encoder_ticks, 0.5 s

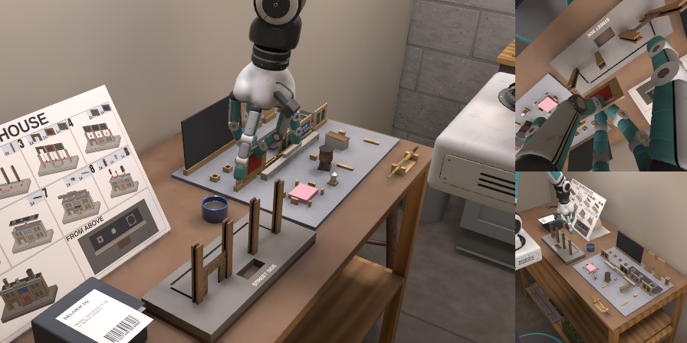R joints -23 18 126 3 29 21, 464 179 219, 9 6 -99, 100 -1 9, 1, tips 0 -6 146, 90 -29 145, 6 8 147, -6 7 148, -89 -29 145. Torso joints 865. Base. Camera -16 952 690, 45 -74 -49, -84 -54 4
1785,2251,3487,2077,2383,2290,1,0,-6,146,90,-29,145,6,8,147,-6,7,148,-89,-29,145,865,0,0,2048

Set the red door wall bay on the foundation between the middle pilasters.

1687,2294,3470,2081,2349,2386,0,0,5,139,90,-29,145,-3,-3,139,3,-5,139,-89,-29,145,865,0,0,2048
